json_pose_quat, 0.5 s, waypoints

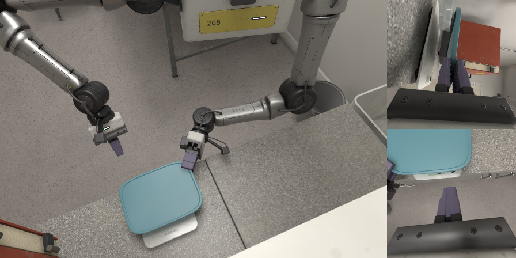R 324 -377 1029, 53 20 -82, 36 -93 0, 0. L 365 -179 942, 92 -40 -4, 3 -1 100, 9. Base. Camera 700 -162 1760, -50 1 -87, 10 99 -4
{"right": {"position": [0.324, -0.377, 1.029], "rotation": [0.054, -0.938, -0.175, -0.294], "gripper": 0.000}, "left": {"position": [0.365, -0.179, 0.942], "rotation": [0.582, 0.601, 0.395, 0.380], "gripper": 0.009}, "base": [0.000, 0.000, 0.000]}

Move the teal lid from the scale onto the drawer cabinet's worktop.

{"left": {"position": [0.284, -0.020, 0.942], "rotation": [0.490, 0.498, 0.510, 0.502], "gripper": 0.006}}
